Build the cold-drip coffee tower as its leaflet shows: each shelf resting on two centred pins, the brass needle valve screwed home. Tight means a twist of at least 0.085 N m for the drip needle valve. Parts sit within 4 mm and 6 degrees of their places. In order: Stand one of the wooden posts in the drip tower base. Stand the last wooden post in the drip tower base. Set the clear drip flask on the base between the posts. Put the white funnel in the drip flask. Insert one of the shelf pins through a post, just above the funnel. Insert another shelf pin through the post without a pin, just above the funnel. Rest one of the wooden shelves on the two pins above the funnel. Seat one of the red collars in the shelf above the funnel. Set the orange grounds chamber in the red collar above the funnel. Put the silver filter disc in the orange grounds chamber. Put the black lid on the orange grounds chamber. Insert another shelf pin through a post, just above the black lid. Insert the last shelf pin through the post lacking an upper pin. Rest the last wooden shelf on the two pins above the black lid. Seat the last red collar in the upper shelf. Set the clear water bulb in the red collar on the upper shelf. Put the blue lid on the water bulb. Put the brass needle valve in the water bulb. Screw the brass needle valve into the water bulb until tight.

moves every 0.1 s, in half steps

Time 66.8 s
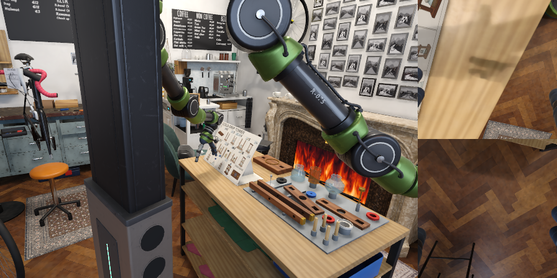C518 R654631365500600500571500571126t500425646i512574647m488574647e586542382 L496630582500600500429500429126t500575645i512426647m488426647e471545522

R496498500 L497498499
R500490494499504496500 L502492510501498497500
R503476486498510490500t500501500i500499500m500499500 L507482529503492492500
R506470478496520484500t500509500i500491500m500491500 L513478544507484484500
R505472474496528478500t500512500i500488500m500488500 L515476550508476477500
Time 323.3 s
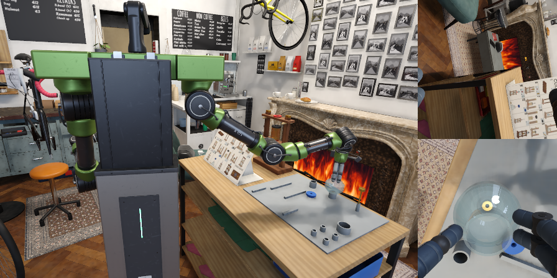C518 R660630524500600499449499414050t500466645i512533646m488533647e566589500 L364616605562540568555416500126t500575645i512426647m488426647e365627496

Rt500505500i500495500m500495500
Rt500505500i500495500m500495500
Rt500499500i500495500m500495500
Rt500501500i500499500m500499500
Rt500507499i500496499m500495499
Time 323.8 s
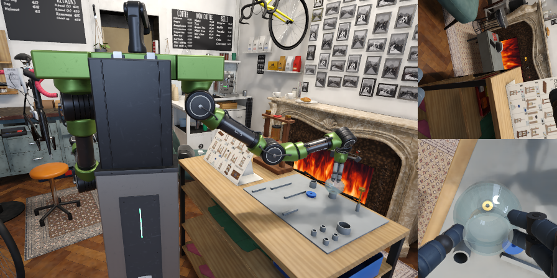C518 R660630524500600499449499414043t500469645i512529647m488529647e566589500 L364616605562540568555416500126t500575645i512426647m488426647e365627496

Rt500514497i500493498m500492498
Rt500517495i500489497m500489497
hold
R499486496i500487497m500487497
R499468496
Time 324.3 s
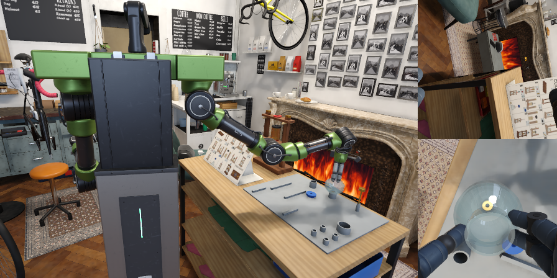C518 R660630524500600499449499414040t500472645i512529646m488529647e566589500 L364616605562540568555416500126t500575645i512426647m488426647e365627496

R499448498
R499436498
R495424504
R489410515
R478400532
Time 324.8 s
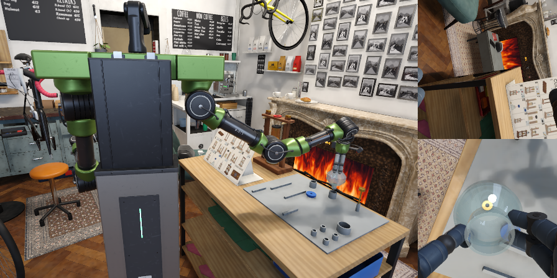C518 R659617525500600499449499414040t500472645i512529646m488529647e568586500 L364616605562540568555416500126t500575645i512426647m488426647e365627496

R472394550
R467394563
R464396572
R464396577
R465398580
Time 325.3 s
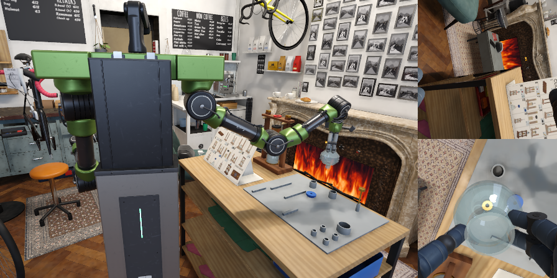C518 R653594539500600499449499414040t500472645i512529646m488529647e570580508 L364616605562540568555416500126t500575645i512426647m488426647e365627496

R467400584
R469402583
R469402585
R470402587502498499500
R471404589501496497500
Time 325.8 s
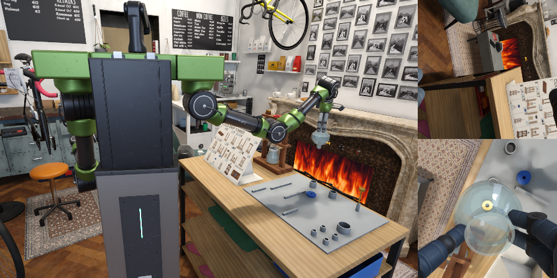C518 R647576556500600499449499414040t500472645i512529646m488529647e572569520 L364616605562540568555416500126t500575645i512426647m488426647e365627496

R471404589501494497500
R471404589500492496500
R471406589500490496500
R469408590500488496500
R465410591501488497500
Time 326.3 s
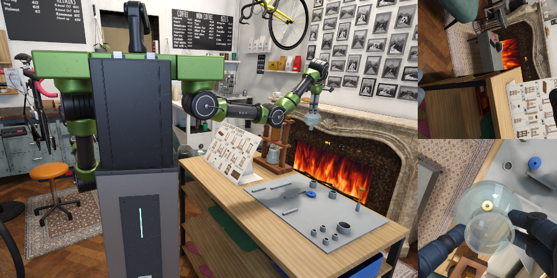C518 R641554578503600499455501411040t500472645i512529646m488529647e572553532 L364616605562540568555416500126t500575645i512426647m488426647e365627496

R461414593502488499500
R456418595502488499500
R448426596500488500500
R440434597500486500500
R428448595501486502500
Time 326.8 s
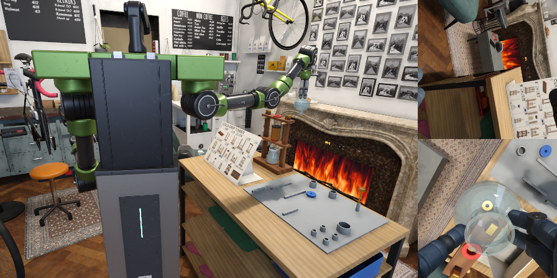C518 R631538599503600499464500407040t500472645i512529646m488529647e566534544 L364616605562540568555416500126t500575645i512426647m488426647e365627496

R418462593501486504500
R410484587500488504500
R404508579499490503500
R412528565
R432544544
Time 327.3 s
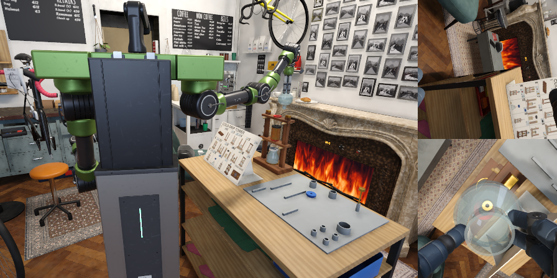C518 R612536618501600499472499404040t500472645i512529646m488529647e557533555 L363616605562540568555416500126t500575645i512426647m488426647e365627496

R456546524
R478540509501500502500
R489526500
hold
hold
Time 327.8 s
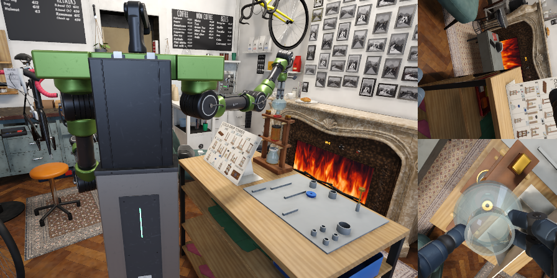C518 R607544622500600499472499404040t500472645i512529646m488529647e555543558 L364616605562540568555416500126t500575645i512426647m488426647e365627496

hold
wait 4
R498496494
hold
hold
hold
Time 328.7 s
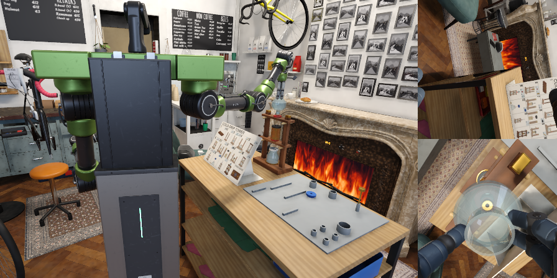C518 R607544622500600499472499404040t500472645i512529646m488529647e555543558 L364616605562540568555416500126t500575645i512426647m488426647e365627496

R497502497498500501500
R497506497496500501500
R497510497
R497512497
R497516497
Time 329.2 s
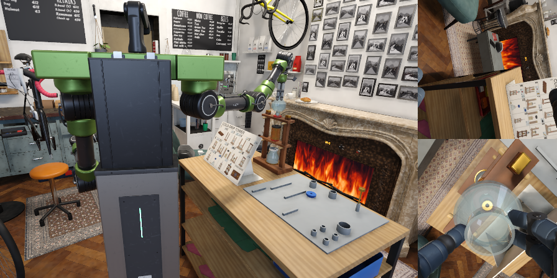C518 R607546622499600497472497404040t500472645i512529646m488529647e555544558 L364616605562540568555416500126t500575645i512426647m488426647e365627496

R499520496
R499524496
R499528496
R497524497
R497518497
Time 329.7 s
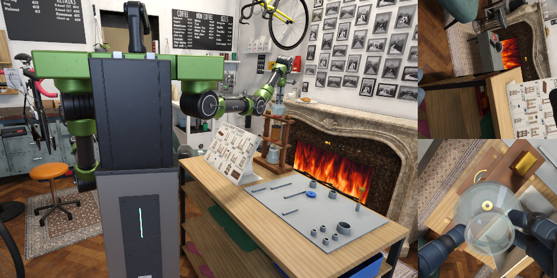C518 R607552622499600497472497404040t500472645i512529646m488529647e554549558 L364616605562540568555416500126t500575645i512426647m488426647e365627496

R497510497
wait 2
Rt500510498i500490498m500489498
Rt500504499i500497499m500496499
Rt500499500i500501500m500501500
Rt500498500i500502500m500502500
Rt500497500i500503500m500503500
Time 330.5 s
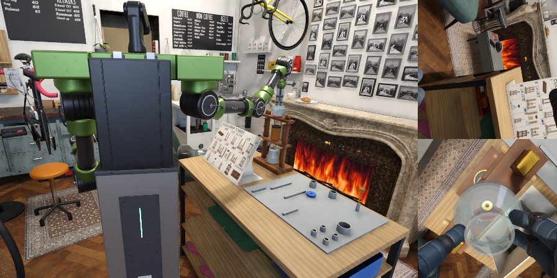C518 R607554622499600497472497404044t500470645i512531646m488530647e554550557 L364616605562540568555416500126t500575645i512426647m488426647e365627496

R499496496t500496500i500504500m500504500
R499478496t500491500i500508500m500508500
R500458494t500495500i500503500m500504500
R512442480t500494500i500506500m500506500
R525442460
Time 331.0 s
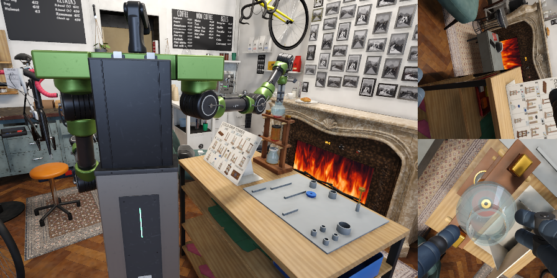C518 R608547620499600497472497404058t500462645i512537646m488537647e555546557 L364616605562540568555416500126t500575645i512426647m488426647e365627496

R542466432i500503500
R554496408502500499500
R557528395
R555550394502500499500
R547566397
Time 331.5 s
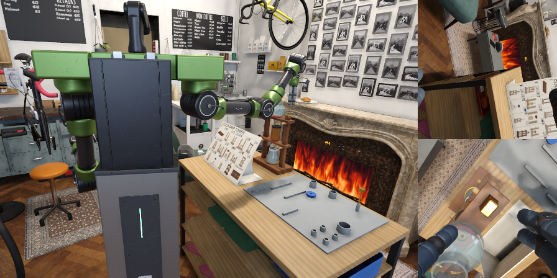C518 R620550601500600499472499404062t500460645i512539646m488539647e563550548 L364616605562540568555416499126t500575645i512426647m488426647e365627496

R540574400502500499500
R536580402
R533582403
R529586405501500502500t500499501
R525588406
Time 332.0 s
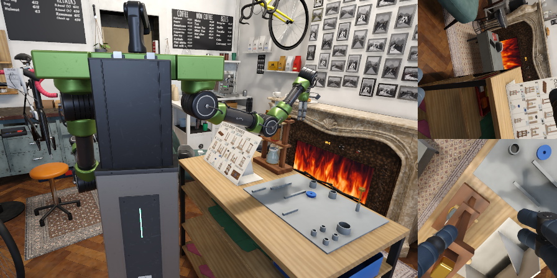C518 R628568580500600500472500404062t500460645i512539646m488539647e566568534 L364616605562540568555416500126t500575645i512426647m488426647e365627496

R523590407
R521592408
R518592409502500499500
R515592408
R511594409
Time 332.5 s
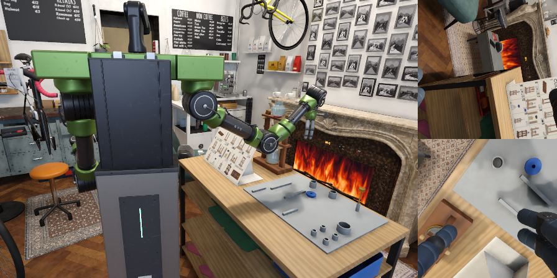C518 R633589561500600501472501404063t500459646i512539646m488539647e564584521 L364616605562540568555416500126t500575645i512426647m488426647e365627496

R510594410
R508596411
R504598412500498500500
R502600413
R498600415
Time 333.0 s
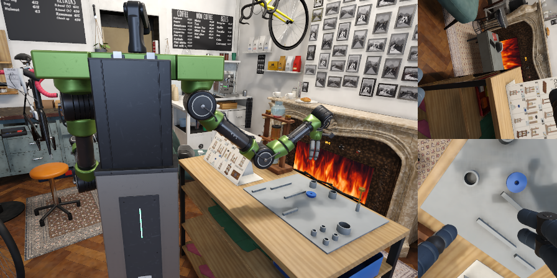C518 R634611542500600501473501404063t500459646i512539646m488539647e558598509 L364616605562540568555416500126t500575645i512426647m488426647e365627496

R497602417
R493604423498498501500
R493608434
R492608443
R493596460
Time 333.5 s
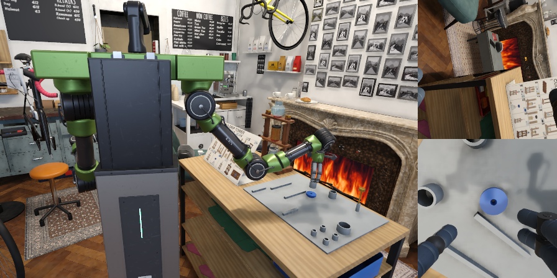C518 R634632528499600500474500403063t500459646i512539646m488539647e550607500 L364616605562540568555416500126t500575645i512426647m488426647e365627496

R495576476
R496544489
R498520494
hold
hold
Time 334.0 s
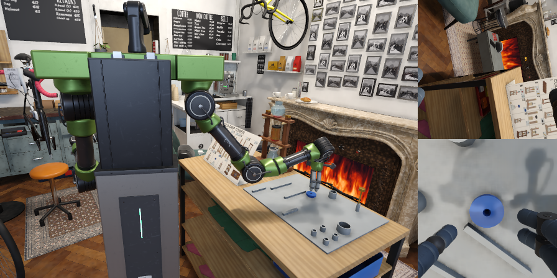C518 R633642526499600500474500404063t500459646i512539646m488539647e547610498 L364616605562540568555416500126t500575645i512426647m488426647e365627496

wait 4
R498498501
hold
hold
R499498498
hold
hold
R499516498
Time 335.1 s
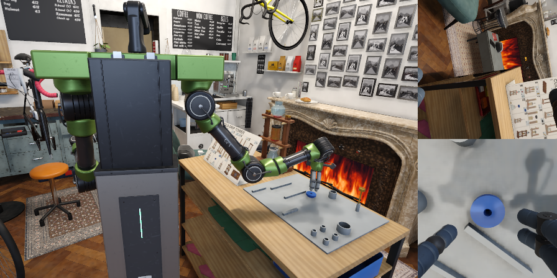C518 R633642526499600500474500404063t500459646i512539646m488539647e547610499 L364616605562540568555416500126t500575645i512426647m488426647e365627496

R499536498
R499548498
R499548498501502497500t500504500i500496500m500496500
R499544498t500505500i500495500m500495500
R499538498i500495500m500495500
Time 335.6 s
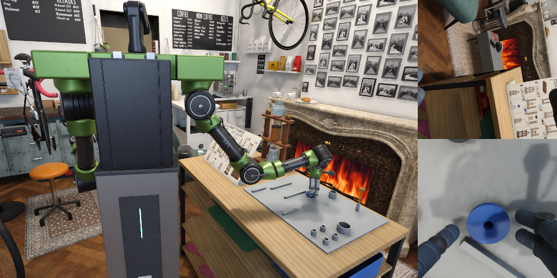C518 R633652526500600500473500404056t500463646i512536646m488536647e545612498 L364616605562540568555416500126t500575645i512426647m488426647e365627496

R499524498500500500500t500505500i500495500m500495500
Rt500505500i500495500m500495500
Rt500505500i500495500m500495500
Rt500506500i500495500m500495500
Rt500506500i500495500m500494500
Rt500501500i500495500m500494500
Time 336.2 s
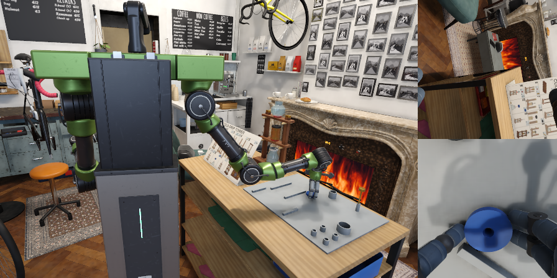C518 R634655526500600500473500404043t500470646i512529647m488529647e544612498 L364616605562540568555416500126t500575645i512426647m488426647e365627496

Rt500504499i500498500m500497499
Rt500508498i500496499m500495499
Rt500513496i500494498m500494498
Ri500493498m500493498
Rt500511497i500491498m500491498
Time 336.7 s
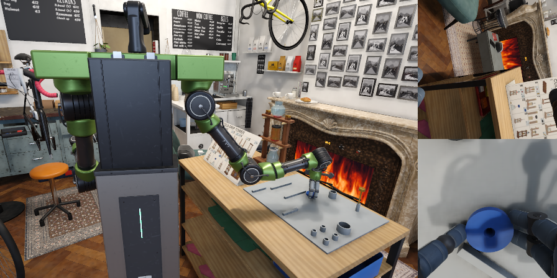C518 R634655526500600500473500404041t500472645i512530647m488530647e544612498 L364616605562540568555416500126t500575645i512426647m488426647e365627496

Rm500490498
R499486498t500509498
R499468498
R498444501
R497424508
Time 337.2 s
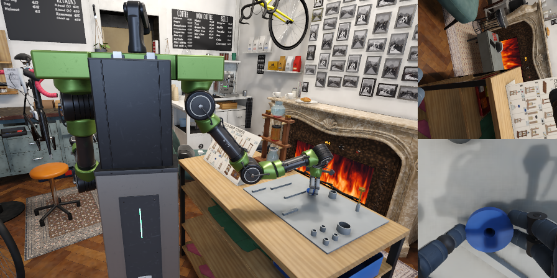C518 R634650526500600500473500404041t500471645i512529647m488529647e545612498 L364616605562540568555416500126t500575645i512426647m488426647e365627496

R497406520
R496392538
R494386556
R494382567
R493384574
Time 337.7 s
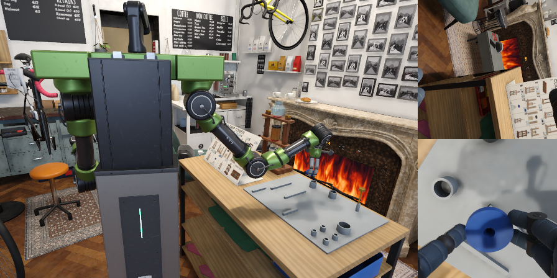C518 R633626537500600500473500404041t500471645i512529647m488529647e550607503 L364616605562540568555416500126t500575645i512426647m488426647e365627496

R492386576499500503500
R492388578
R491388581
R491390581501502502500
R489390582
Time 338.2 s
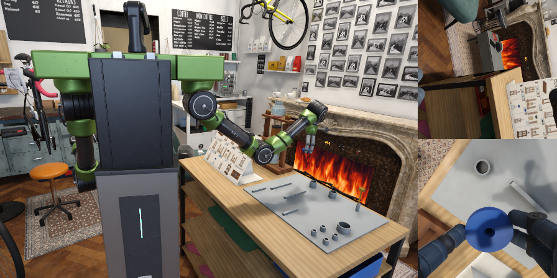C518 R631602555499600499473499404041t500471645i512529647m488529647e559595514 L364616605562540568555416500126t500575645i512426647m488426647e365627496

R489390580
R487390581
R485390581500500500500
R485390581
R482390580
